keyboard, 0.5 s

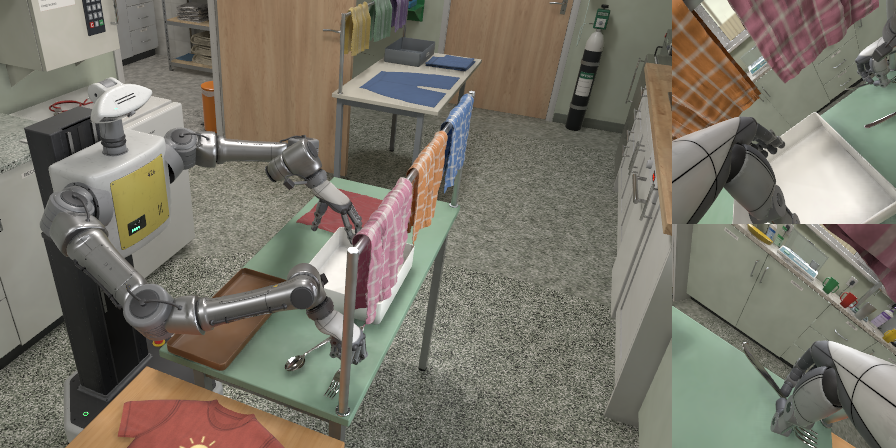R 62 989 1017, 0 100 0, 90 0 -43, 0, tips 18 42 122, 19 62 123, 7 48 69, -11 45 62. L 25 848 1367, 0 100 0, -92 0 39, 104, tips 9 10 133, 25 -112 135, 7 -113 135, -11 -113 131. Base. Camera 1847, 2 51 86, 100 -4 0

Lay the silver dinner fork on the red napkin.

R> r3
